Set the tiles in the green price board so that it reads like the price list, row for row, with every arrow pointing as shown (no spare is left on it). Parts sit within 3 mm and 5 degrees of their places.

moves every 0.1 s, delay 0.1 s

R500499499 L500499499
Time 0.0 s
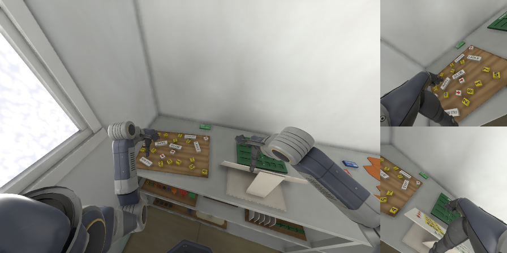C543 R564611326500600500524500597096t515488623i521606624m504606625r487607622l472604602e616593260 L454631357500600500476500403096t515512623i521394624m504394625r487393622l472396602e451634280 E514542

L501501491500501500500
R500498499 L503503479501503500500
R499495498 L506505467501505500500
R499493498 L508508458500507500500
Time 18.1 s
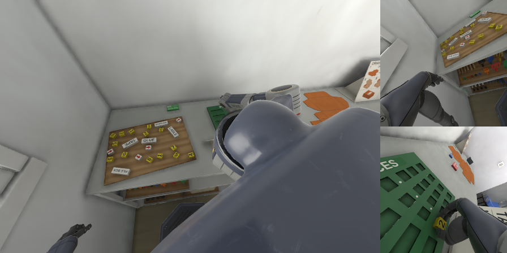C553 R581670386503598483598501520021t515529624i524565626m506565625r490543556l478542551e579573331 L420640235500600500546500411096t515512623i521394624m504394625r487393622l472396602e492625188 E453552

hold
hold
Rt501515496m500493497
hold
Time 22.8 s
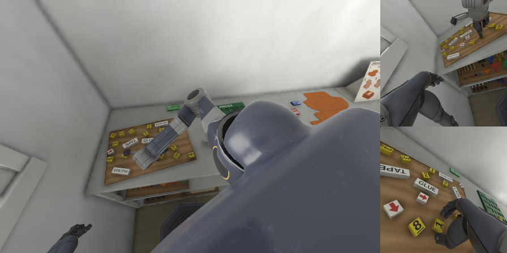C553 R459668329500600500513500599043t514518625i524576626m507576626r490540566l479539559e512587346 L421640235500600500546500411096t515512623i521394624m504394625r487393622l472396602e493625188 E453552

R501505499t501509500i500491500m500491500
R501510499500499501500t501504499i500497499m499497499
R500508499t501516496i499492498m499492497r500500499l500500499
R500504500t500504500i500494500m500494500r500500501l500500501
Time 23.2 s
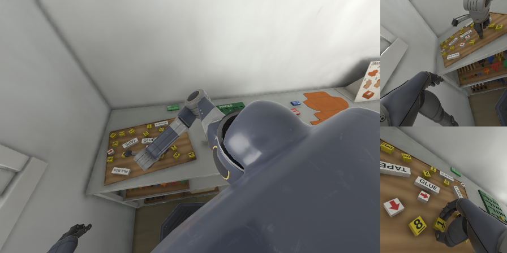C553 R459671329500600500512500599032t515523624i524571625m506570625r490540566l479539559e512588345 L421640235500600500546500411096t515512623i521394624m504394625r487393622l472396602e493625188 E453552

Rt500501501i500497501m500497501
R501499499t500499500i500501500m500501500r500500501l500500501
R501496499t502517495i499495498m500495497r500500498l500500498
R501493499t503532488i498484495m499484494r500500497
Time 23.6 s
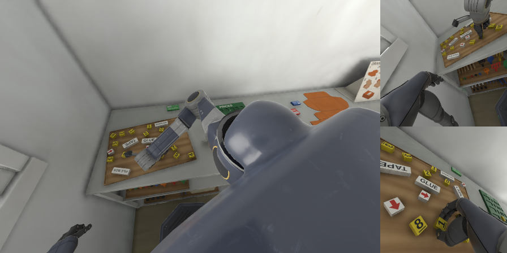C553 R459671329500600500512501599025t515528624i523568625m506567625r490540566l479539560e512588345 L421640235500600500546500411096t515512623i521394624m504394625r487393622l472396602e493625188 E453552

R500487499t503534486i498481494m499481493r500500497l501500497
R500481499t503531487i498481494r500500497l501501497e500490504
R501469500t503532486r500500497e501483506
R503458501500501500500t503531486i498483494m500484493r500500497l501501498e505479508
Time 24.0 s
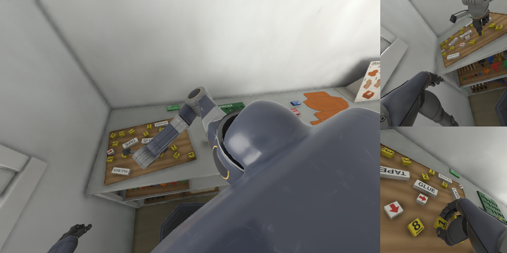C553 R459664329500600500512500599020t516530623i523566625m506565625r490540562l479540556e512586346 L421640235500600500546500411096t515512623i521394624m504394625r487393622l472396602e493625188 E453552

R514453505500504500500t503529488i499485495m500486494r500500497l500500498e516477510
R527455511500507500500t502526490i499487496m500487495l500500498e528478510
R541470517500511500500t502524491i499488496m499488495r500501497l500500498e541484508
R552486521500514499500t501523492i499489497m499489496l500501498e551488505
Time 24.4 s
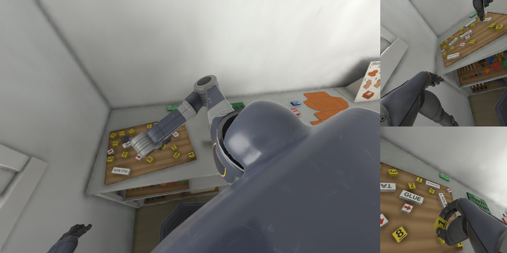C553 R467645333499600500520500598020t516530624i523566625m506565625r490540559l479540554e520576350 L421640235500600500546500411096t515512623i521394624m504394625r487393622l472396602e493625188 E453552

R557496524500515499500t501521493m500490496r500501498l500501498e556489500
R556499524500515500500t501520493i499490497m500490496r500501498e558488495
R556500523500515500500t501519493l500501499e557486490
R556500523500515500500i499491497m499491496r499501499
